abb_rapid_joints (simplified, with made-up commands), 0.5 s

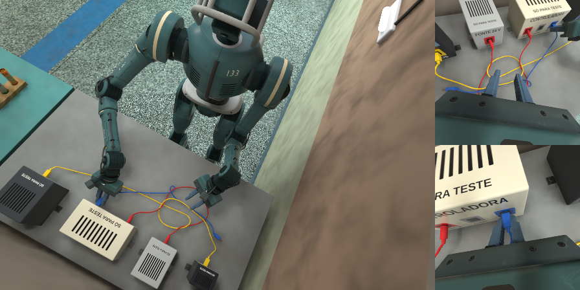R joints 40 33 -50 83 18 -62 -130, 623 -243 45, 66 -9 -75, -13 -99 1, 15. L joints 20 -9 -2 111 15 -97 150, 517 96 153, 51 -42 -75, -64 -77 0, 31. Torso joints 491. Base. Camera 673 79 1091, -41 3 -91, -33 93 18
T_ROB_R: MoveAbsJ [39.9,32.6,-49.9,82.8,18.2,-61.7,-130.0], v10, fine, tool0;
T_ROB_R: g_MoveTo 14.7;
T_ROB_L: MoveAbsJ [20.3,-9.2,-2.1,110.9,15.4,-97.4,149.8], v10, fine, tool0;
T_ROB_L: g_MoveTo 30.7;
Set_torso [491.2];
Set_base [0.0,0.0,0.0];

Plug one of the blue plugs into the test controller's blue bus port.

T_ROB_R: MoveAbsJ [39.5,33.2,-49.7,84.2,17.9,-61.9,-129.5], v20, fine, tool0;
T_ROB_R: g_MoveTo 0.0;
T_ROB_L: MoveAbsJ [20.2,-9.2,-2.1,111.2,15.4,-97.5,149.9], v10, fine, tool0;
Set_base [0.6,-0.1,0.0];
